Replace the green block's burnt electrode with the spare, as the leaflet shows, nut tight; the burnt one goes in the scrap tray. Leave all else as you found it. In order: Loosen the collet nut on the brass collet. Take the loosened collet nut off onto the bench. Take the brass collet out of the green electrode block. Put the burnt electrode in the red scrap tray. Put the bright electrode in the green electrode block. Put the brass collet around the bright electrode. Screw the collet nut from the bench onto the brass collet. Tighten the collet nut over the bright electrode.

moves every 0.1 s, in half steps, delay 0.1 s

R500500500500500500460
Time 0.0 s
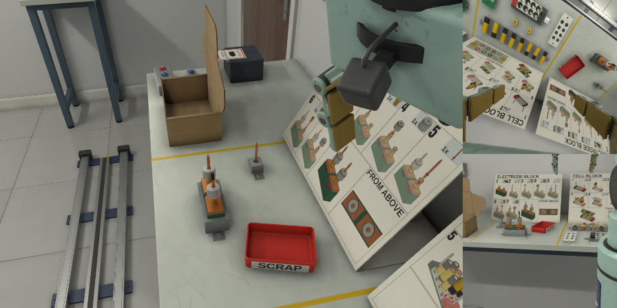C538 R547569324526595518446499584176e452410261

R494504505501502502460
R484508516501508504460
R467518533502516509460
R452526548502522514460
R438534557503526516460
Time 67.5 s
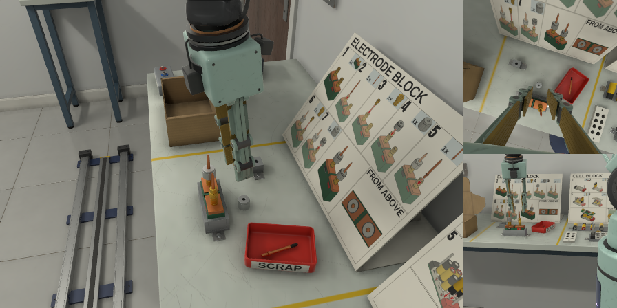C538 R502609385508600503537500407042e454435316

R513554510496500514500
R509568505
R504566502
R502554499
R500534500
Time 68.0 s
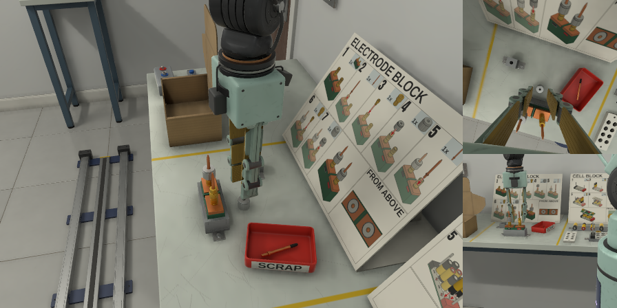C538 R505624387499600499537500407042e465447325

R499522498
R500510500
hold
hold
hold
R500510500
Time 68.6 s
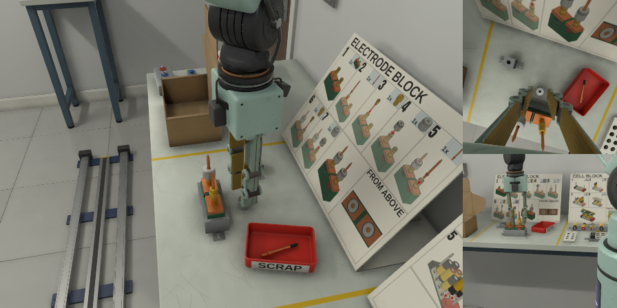C538 R505628387500600500537500407042e466450327

R500520500
R500528500
R500528500
R500522500
R500514500
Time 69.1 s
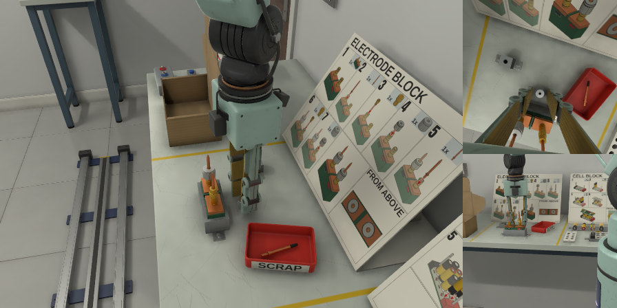C538 R505634387500600500537500407042e468453330

hold
hold
hold
R500500500500500500460
R500500500500500500460
R500500500500500500460
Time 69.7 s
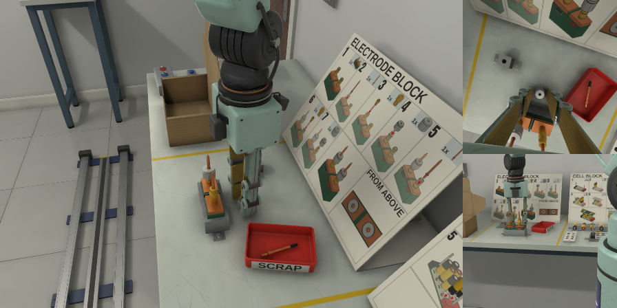C538 R505635387500600500537500407035e468454330

hold
hold
hold
R500492500
R500478500
R497454497
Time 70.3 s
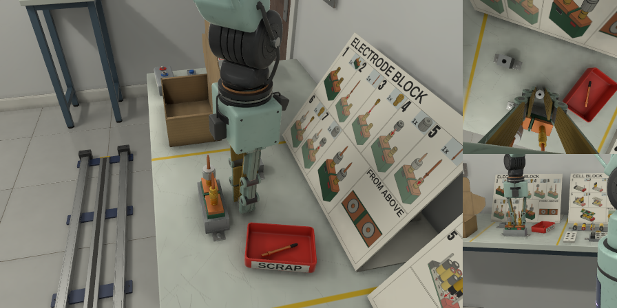C538 R505635387500600500537500407025e468454330

R493430495
R484418490500492500500
R477416485498480501500
R471422480498470501500
R465424477498466501500
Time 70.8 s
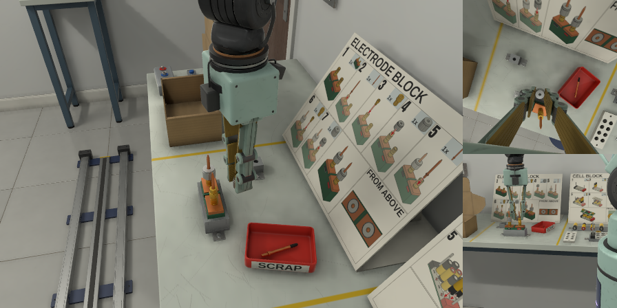C538 R502617385501600501543501410025e461442321

R464432475497466503500
R465440477497470503500
R472456482497474503500
R477470485497478503500
R485490489498484501500
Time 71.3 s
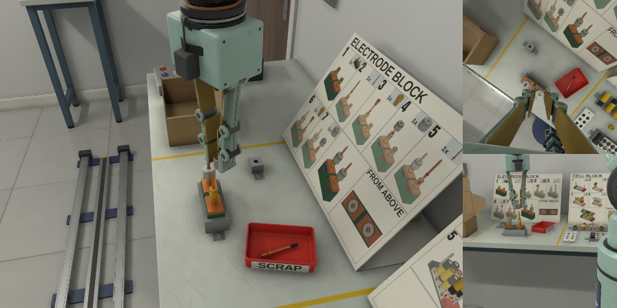C538 R493599379501600501569500427025e450428309

R488504492498492501500
R491512495
R496516498
R500512500
R500506500500498500500
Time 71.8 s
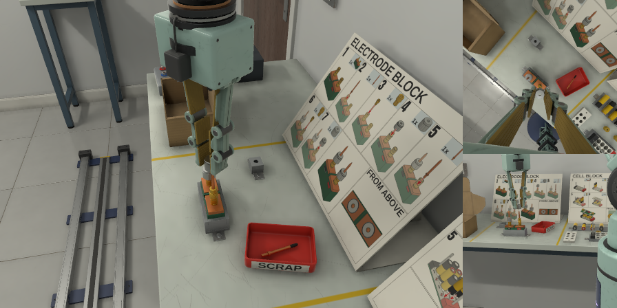C538 R490601377500600500573500431025e450429309

hold
R500500500
hold
R500506500
R500518500
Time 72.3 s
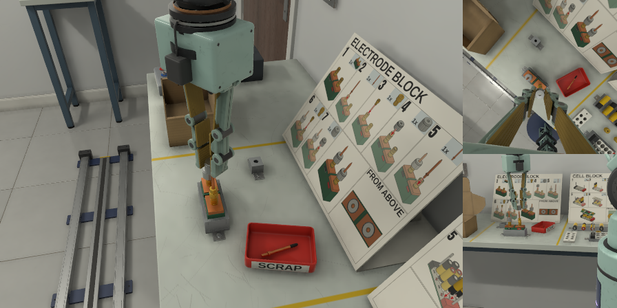C538 R490602377500600500573500432025e450429310

R501528502
R500532500
R500530497
R500526500
R500526500
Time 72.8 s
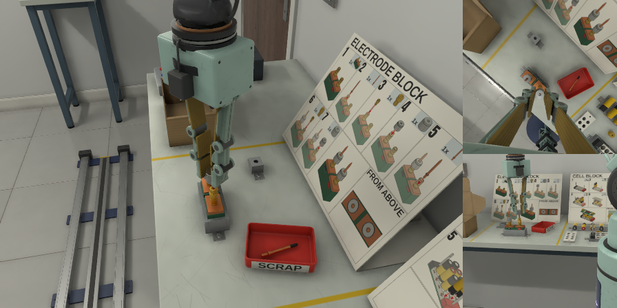C538 R491608377500600500573500432025e452432314

R500530500
R500530500
R500522500
R500512500
hold
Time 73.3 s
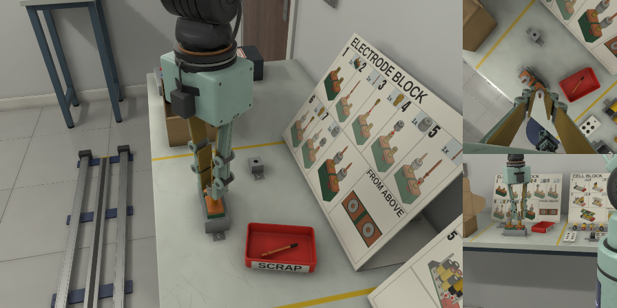C538 R490616377500600500573500432025e454436317

hold
R500502500500536500500
R500504500501570502500
R500504500500582500500
R501504502500584500500
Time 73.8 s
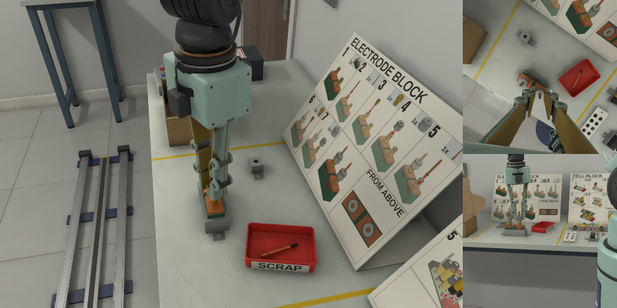C538 R490616377500600500554500416025e455436317

R500504500500584500500
R500504500500584500500
R500504500500584500500
R500502500500584500500
R500502500500584500500
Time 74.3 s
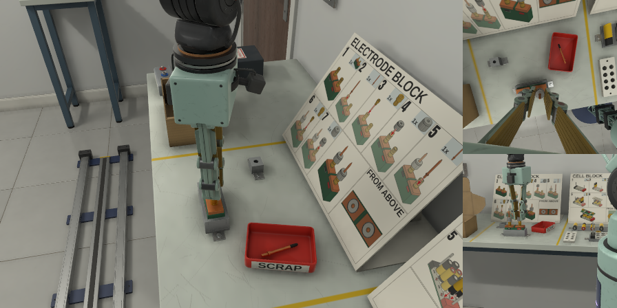C538 R490616377500600500480500402025e455436317

R500504500500582500500
R500504500500584500500
R500502500500584500500
R500502500500584500500
R500504500501584502500
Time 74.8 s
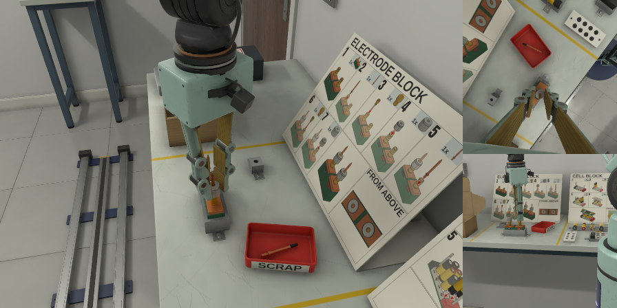C538 R490616377500600500417500444025e454436317

R500504500500584500500
R500502500500582500500
R500502500500582500500
R500504500501584502500
R500502500500584500500
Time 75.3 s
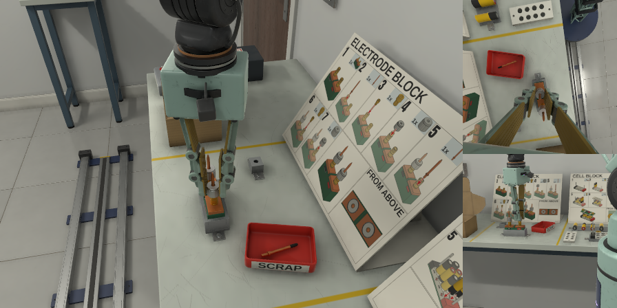C538 R491616377500600501403500526025e455436317

R500502500500582500500
R500504500500582500500
R500502500501582502500
R500502500501584502500
R500504500500584500500
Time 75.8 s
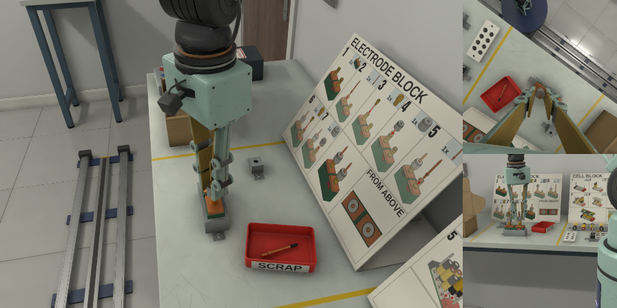C538 R491616377500600500443500582025e455436317

R500502500501582502500
R500502500501582502500
R500502500501582502500
R500502500500582500500
R500502500500584500500
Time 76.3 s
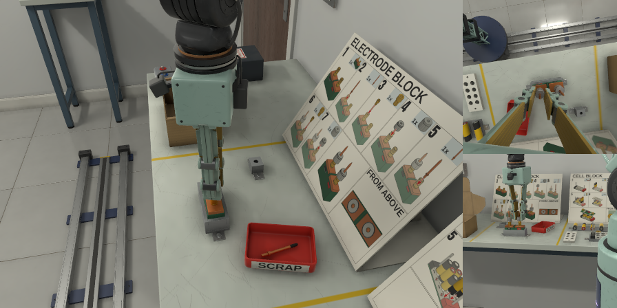C538 R491616377500600500516500599025e455436317

R500502500501584502500
R500502500501582502500
R500502500500582500500
R500502500500582500500
R500502500500582500500
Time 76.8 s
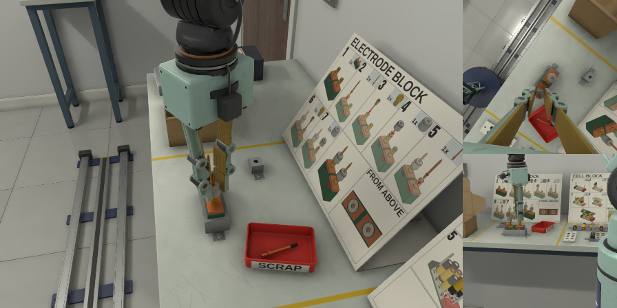C538 R491616377500600500581500559025e455436317

R500502500500582500500
R500502500500582500500
R500502500500584500500
R500504500498572501510
R500504500500542500507
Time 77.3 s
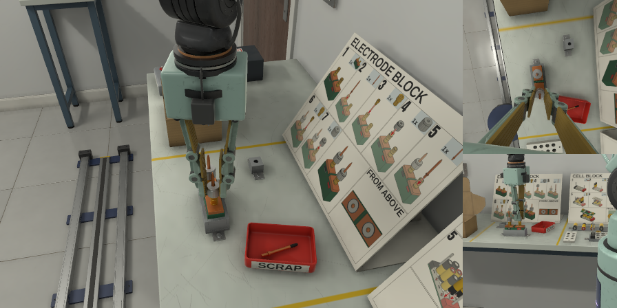C538 R491616377500600500599500485025e455436317

hold
hold
hold
R500498500
hold
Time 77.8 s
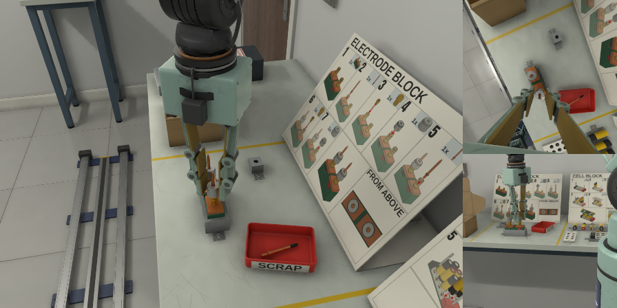C538 R491617377500600500594500467032e455436318

hold
hold
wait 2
R500500500500466500500
R500500500500432500500
R500500500500418500500
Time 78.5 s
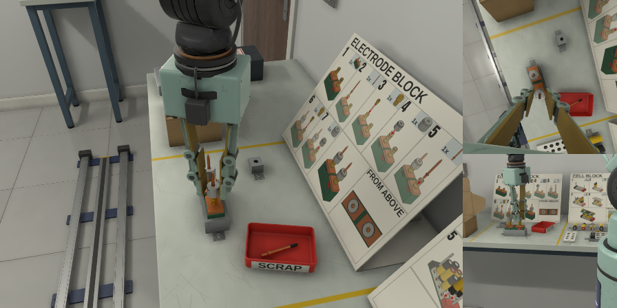C538 R491617377500600500599500484032e455436318

R500500500500418500500
R500500500500420500500
R500500500500420500500
R500500500500420500500
R500500500500418500500
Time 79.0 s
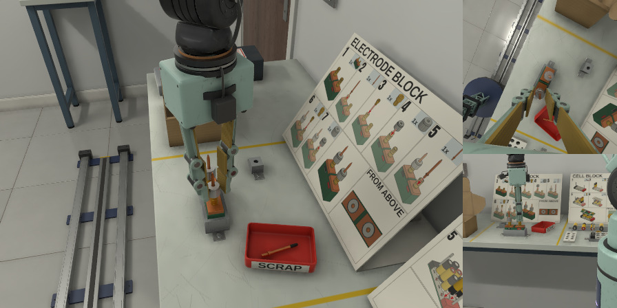C538 R491617377500600500583500556032e455436318

R500500500500418500500
R500500500500420500500
R500500500500420500500
R500500500500420500500
R500500500500420500500
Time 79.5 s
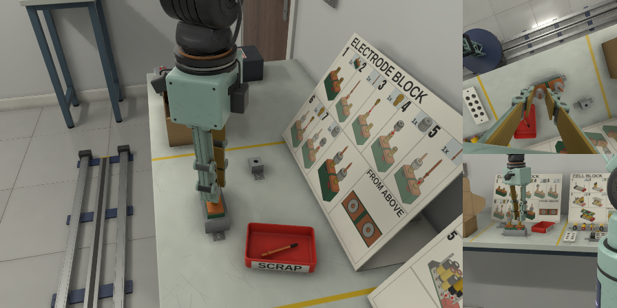C538 R491616377500600500521500598032e455436318

R500500500500418500500
R500500500500418500500
R500500500500418500500
R500500500500420500500
R500500500500420500500
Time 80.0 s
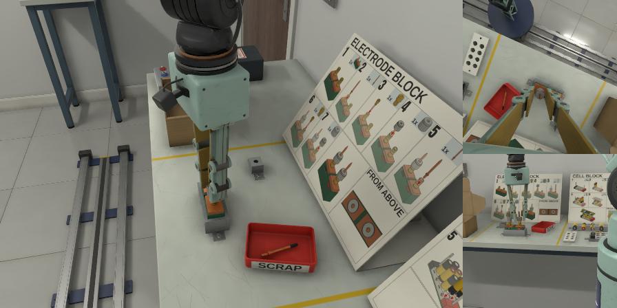C538 R491616377500600500447500585032e455436318

R500500500500420500500
R500500500502418499500
R500498500502418499500
R500498500500420500500
R500500500500420500500
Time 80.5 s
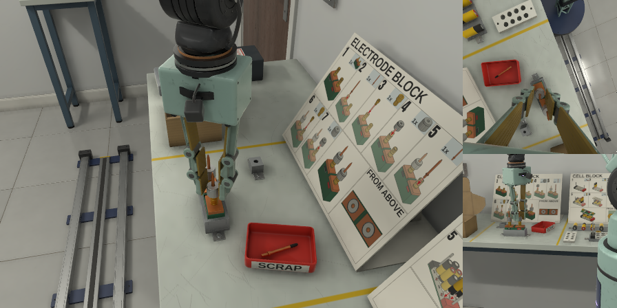C538 R490616377500600501403500525032e455436317

R500502500500420500500
R500500500500418500500
R500500500500418500500
R500500500500418500500
R500498500502420499500
